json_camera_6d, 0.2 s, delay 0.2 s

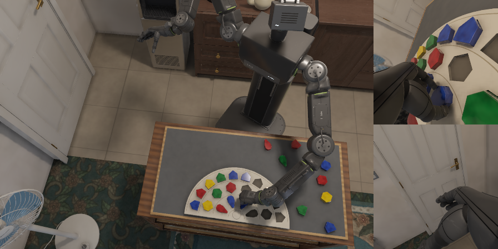R -181 -355 1379, -56 79 26, -69 -62 38, 81, tips 13 -10 103, 18 89 104, 3 90 105, -11 90 102, -24 88 86. L 281 371 1491, -10 63 77, 87 43 -24, 19, tips 12 -17 104, 12 -59 105, 6 -38 53, -9 -36 47, -18 -35 42. Base. Camera 1570, -5 -41 -91
{"right": {"position": [-0.181, -0.355, 1.379], "rotation": [-0.457, -0.037, -0.888, -0.689, -0.617, 0.381], "gripper": 0.081, "thumb": [0.013, -0.010, 0.103], "index": [0.018, 0.089, 0.104], "middle": [0.003, 0.090, 0.105], "ring": [-0.011, 0.090, 0.102], "little": [-0.024, 0.088, 0.086]}, "left": {"position": [0.281, 0.371, 1.491], "rotation": [0.480, -0.650, 0.589, 0.872, 0.427, -0.239], "gripper": 0.019, "thumb": [0.012, -0.017, 0.104], "index": [0.012, -0.059, 0.105], "middle": [0.006, -0.038, 0.053], "ring": [-0.009, -0.036, 0.047], "little": [-0.018, -0.035, 0.042]}, "base": [0.000, 0.000, 0.000]}

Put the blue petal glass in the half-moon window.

{"right": {"position": [-0.181, -0.355, 1.379], "rotation": [-0.457, -0.038, -0.889, -0.689, -0.617, 0.381], "gripper": 0.081, "thumb": [0.013, -0.010, 0.103], "index": [0.018, 0.089, 0.104], "middle": [0.003, 0.090, 0.105], "ring": [-0.011, 0.090, 0.102], "little": [-0.024, 0.088, 0.086]}, "left": {"position": [0.281, 0.373, 1.495], "rotation": [0.480, -0.649, 0.590, 0.872, 0.425, -0.242], "gripper": 0.003, "thumb": [0.013, -0.027, 0.102], "index": [0.014, -0.048, 0.103], "middle": [0.006, -0.038, 0.053], "ring": [-0.009, -0.036, 0.047], "little": [-0.018, -0.034, 0.043]}, "base": [0.000, 0.000, 0.000]}
